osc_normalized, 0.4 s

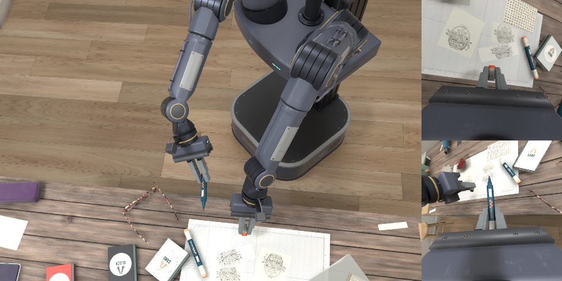R 621 236 133, 17 70 -69, 73 -56 -39, 15. L 613 420 71, 44 25 -86, 75 -63 21, 15. Camera 798 672 1342, -20 -39 -90, -79 61 -8

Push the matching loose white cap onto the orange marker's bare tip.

[-0.150, 0.086, 0.002, 0.071, 0.306, -0.282, 1.00, 0.131, -0.205, 0.100, -0.358, -0.166, -0.141, 1.00]
